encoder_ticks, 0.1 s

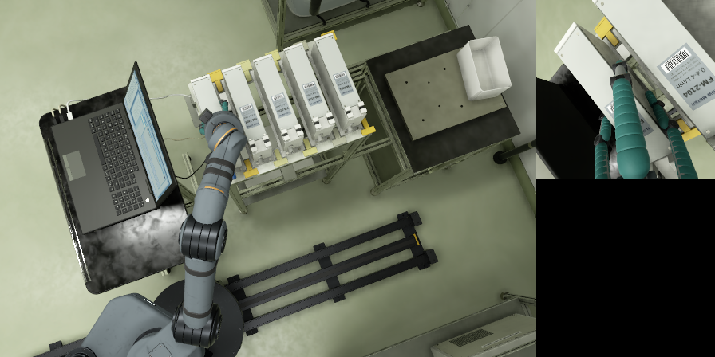R joints 18 -38 39 76 10 47 -58, 712 214 342, 32 38 -87, 78 -63 1, 82. Torso joints 769. Base. Camera 445 -110 1610, 14 8 -99, 51 -86 0
2248,1621,2492,2917,2165,2585,1394,82,769,0,0,2048

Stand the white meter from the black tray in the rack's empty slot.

2249,1620,2485,2921,2163,2589,1395,68,769,0,0,2048
